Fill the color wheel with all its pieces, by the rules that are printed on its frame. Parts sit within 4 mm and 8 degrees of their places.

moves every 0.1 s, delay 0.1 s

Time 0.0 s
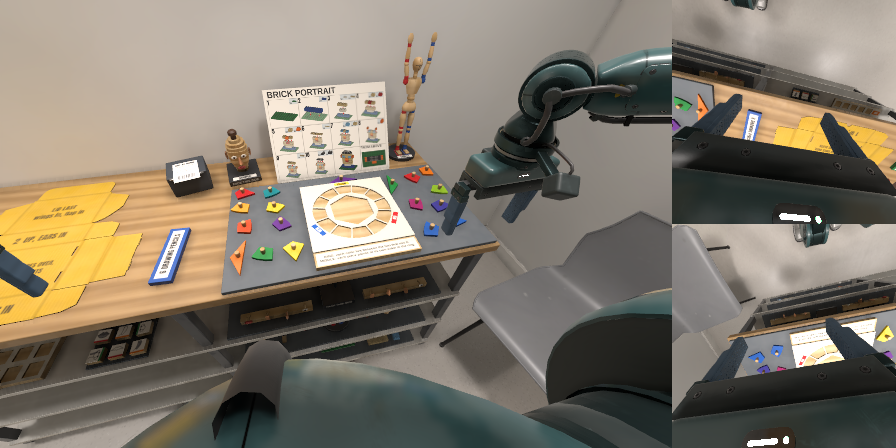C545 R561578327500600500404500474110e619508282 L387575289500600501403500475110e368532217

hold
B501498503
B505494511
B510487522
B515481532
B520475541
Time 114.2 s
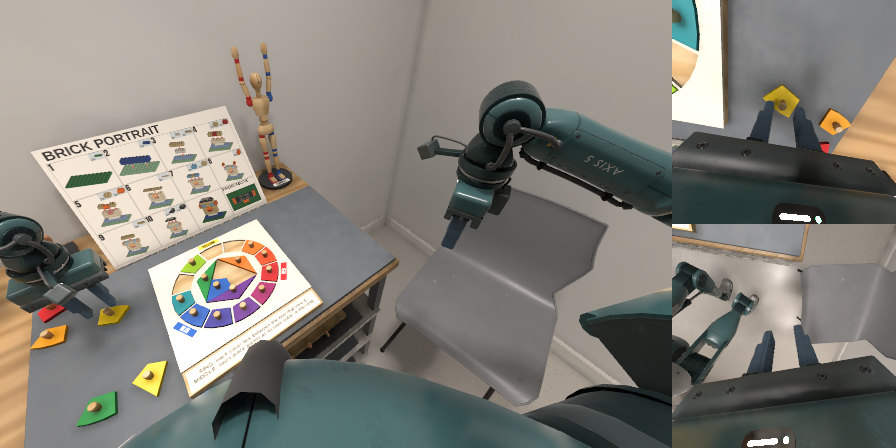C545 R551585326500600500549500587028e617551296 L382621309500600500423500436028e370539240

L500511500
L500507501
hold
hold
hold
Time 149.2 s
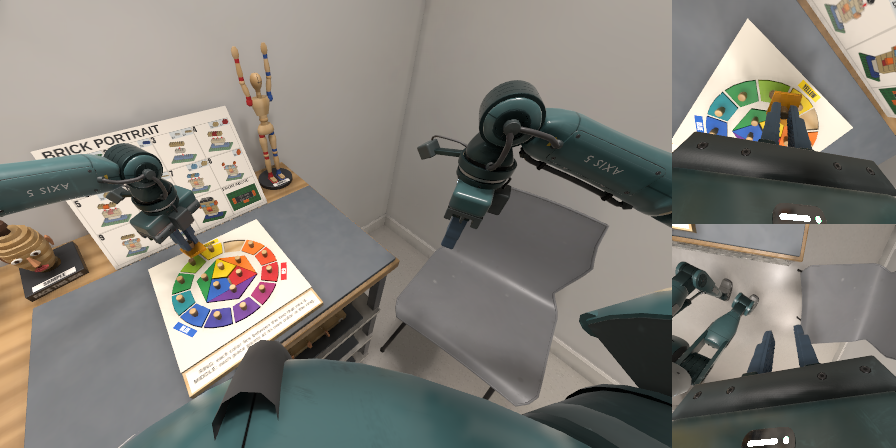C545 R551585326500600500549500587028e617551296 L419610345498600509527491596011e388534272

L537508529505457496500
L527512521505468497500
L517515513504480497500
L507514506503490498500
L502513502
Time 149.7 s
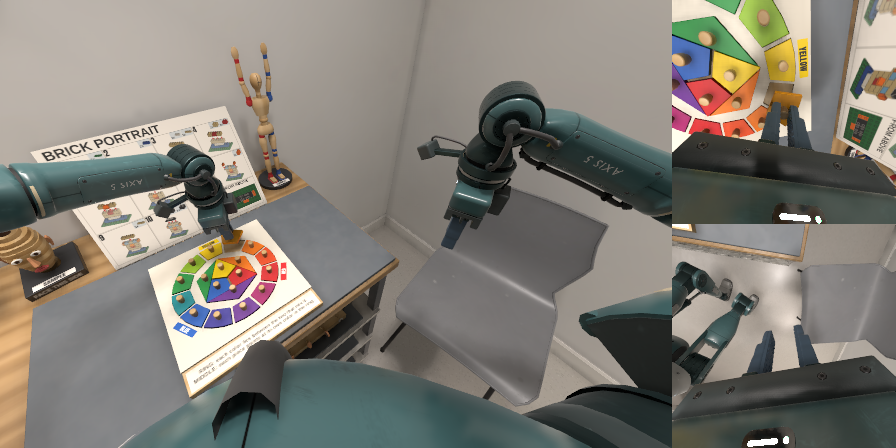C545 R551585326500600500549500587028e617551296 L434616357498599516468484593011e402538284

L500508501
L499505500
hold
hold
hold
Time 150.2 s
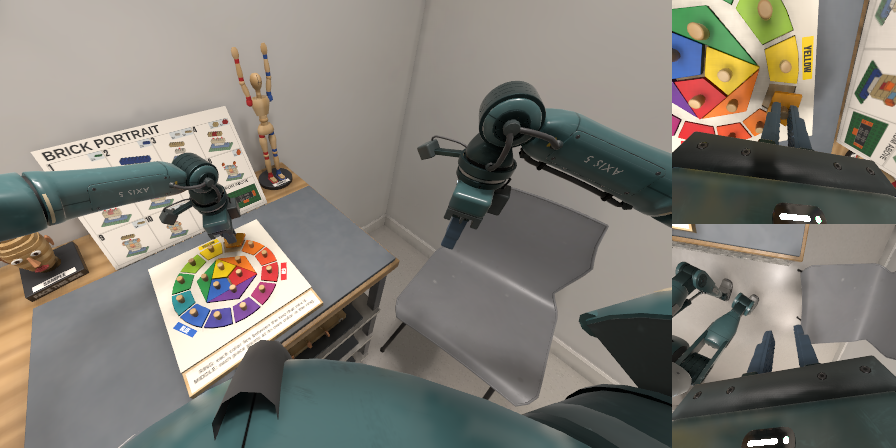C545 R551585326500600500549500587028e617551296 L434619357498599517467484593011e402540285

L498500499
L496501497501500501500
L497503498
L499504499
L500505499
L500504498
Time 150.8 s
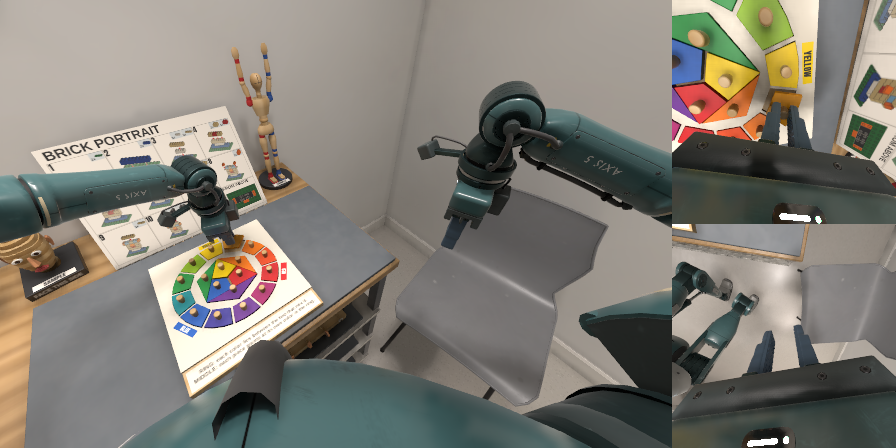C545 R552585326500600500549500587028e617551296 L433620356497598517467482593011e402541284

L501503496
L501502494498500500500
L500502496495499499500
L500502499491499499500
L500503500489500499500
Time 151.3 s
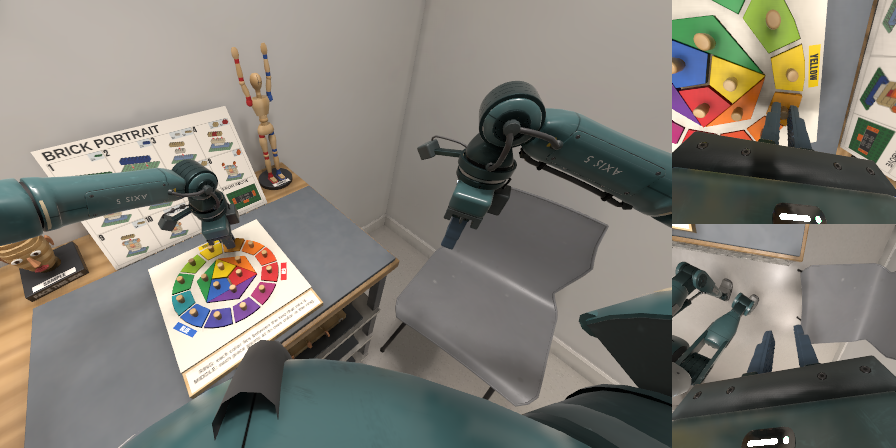C545 R551585326500600500549500587028e617551296 L433622355497599516467484593011e402541284

L500503501490500499500
hold
L500501500
L500500499500500500500
hold
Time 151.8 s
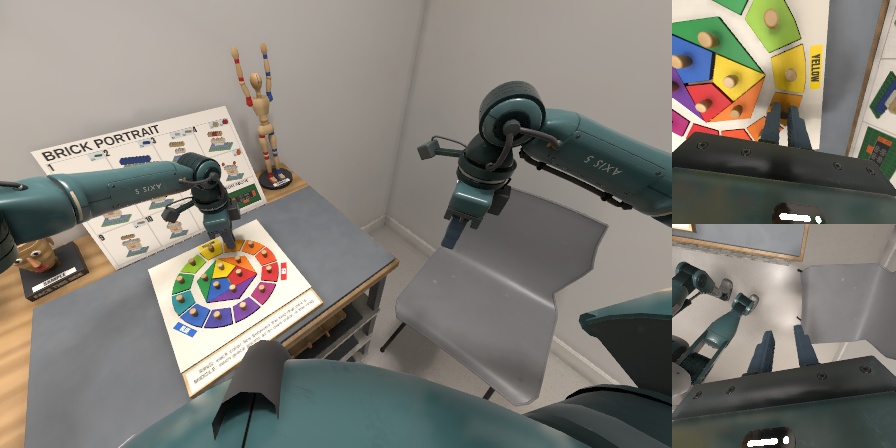C545 R551585326500600500549500587028e617551296 L433623355499600502466497594011e407544287

L500501500499500500510
L500501500499500500507
L500500500
hold
L500499500501500500510
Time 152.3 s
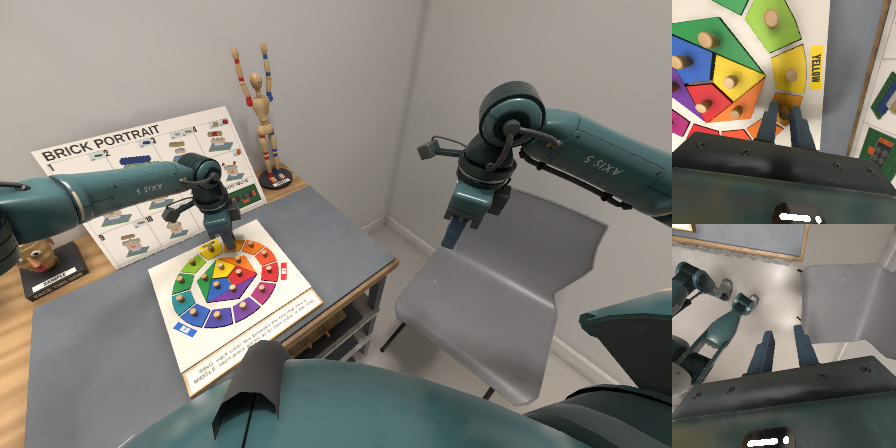C545 R551585326500600500549500587028e617551296 L433623355499600501466498594018e408544288

L500494500
L500488500
L499479497500502500500
L497471492500505500500
L493464480499511500500
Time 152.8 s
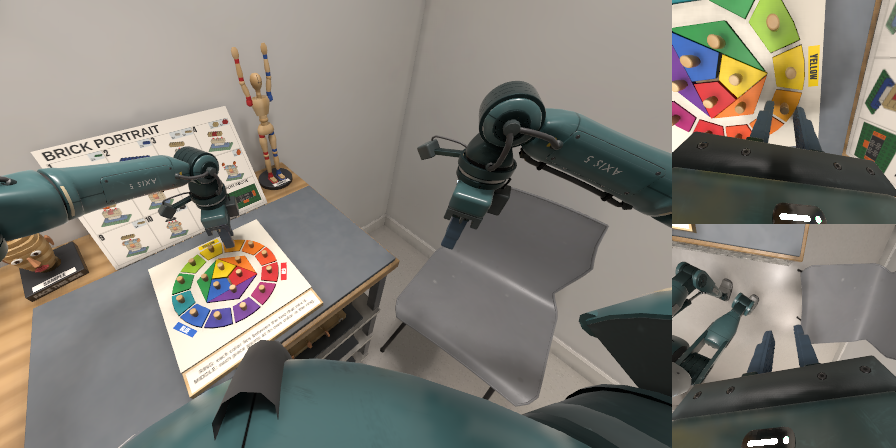C545 R551585326500600500549500587028e617551296 L433618354499600502467497594028e406541287

L489461467499517500500
L483462453499524500500
L480465444499529500500
L479471440498531499500e460481452
L479478438498532500500
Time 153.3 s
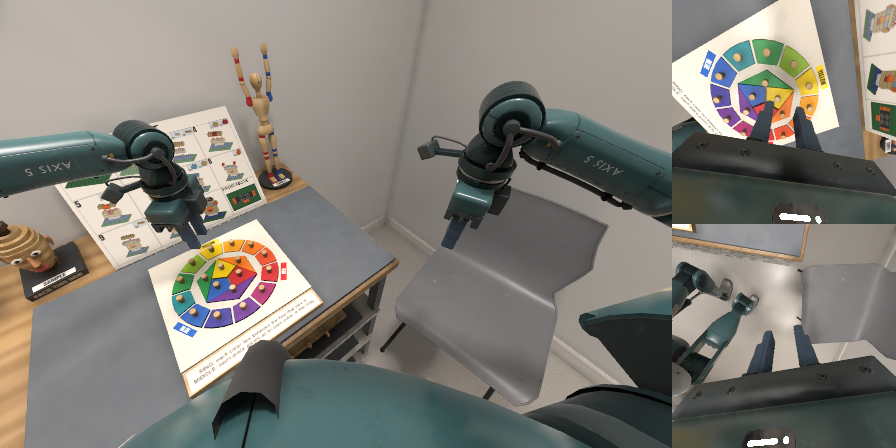C545 R551585326500600500549500587028e617551296 L427599335499600502501498600028e388529271

L479487438498532500500
L479495440498531500500
L482499448498527499500
L486501458498522500500
L491501473499514500500
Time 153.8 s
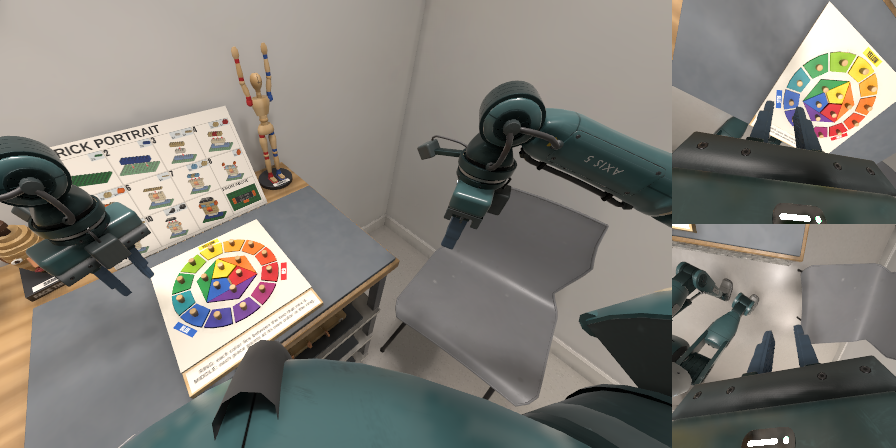C545 R552585326500600500549500587028e617551296 L417592304500600501553499585028e372528244

L495500486499508500500
L498500495
hold
hold
hold
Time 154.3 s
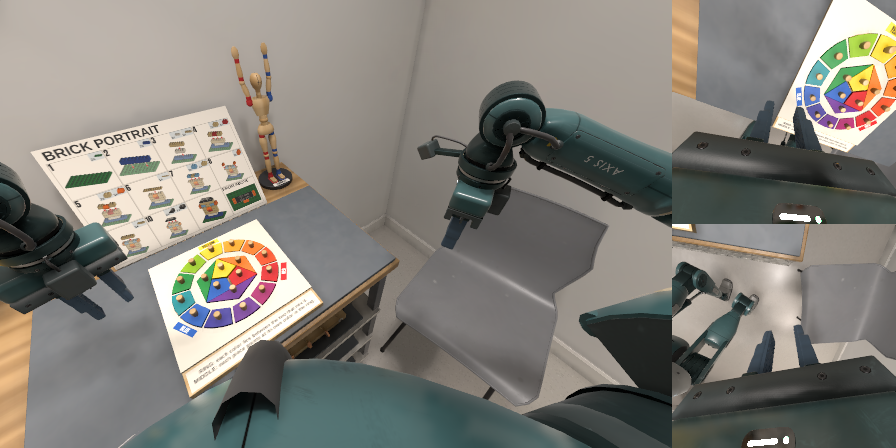C545 R552585326500600500549500587028e617551296 L414592297500600500565500576028e370529236

hold
hold
hold
hold
hold
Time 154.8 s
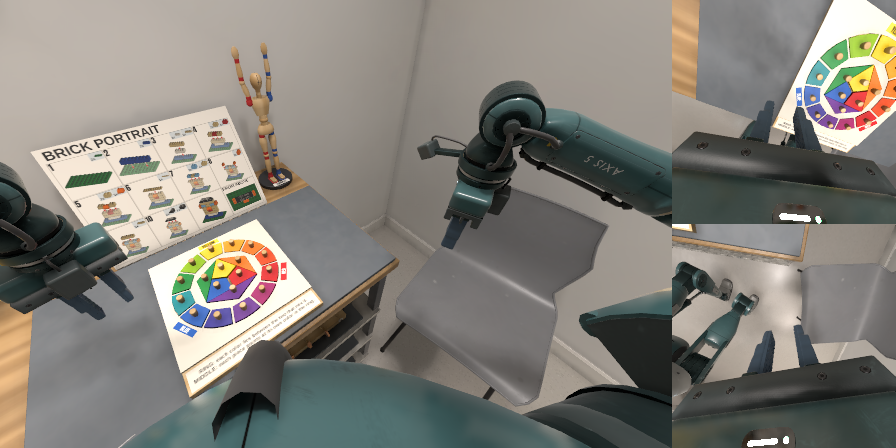C545 R551585326500600500549500587028e617551296 L414592297500600500565500576028e370529236

hold
hold
hold
hold
hold
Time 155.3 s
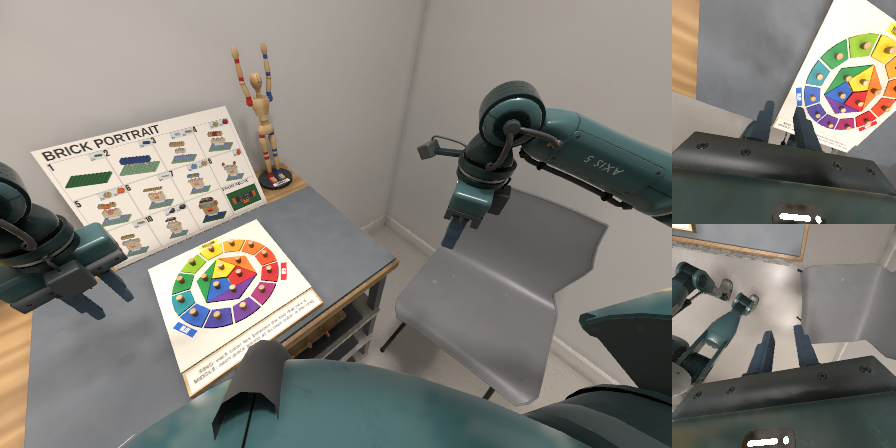C545 R551585326500600500549500587028e617551296 L414592297500600500565500576028e370529236

done
